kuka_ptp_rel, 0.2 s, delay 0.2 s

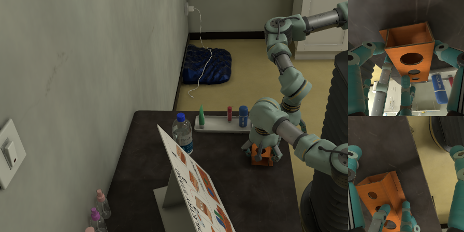R joints 81 1 -102 98 -140 113 118, 409 33 34, 7 -21 -97, -54 81 -22, 142, tips 0 -82 147, 71 41 147, -71 41 147. L joints 63 37 -71 97 -125 96 37, 483 115 37, -9 -35 -93, 98 16 -15, 79, tips 0 51 146, 39 -22 146, -40 -24 145. Torso joints 266. Base. Camera 680 1139 978, 8 -79 -60, -100 -4 -8

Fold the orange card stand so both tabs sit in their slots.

R: PTP_REL {A1 0.01, A2 -0.01, A3 0.00, A4 0.08, A5 -0.02, A6 0.04, A7 0.07}
L: PTP_REL {A1 0.50, A2 0.17, A3 0.10, A4 0.50, A5 0.19, A6 0.47, A7 0.22}
L: GRIP(77.9)
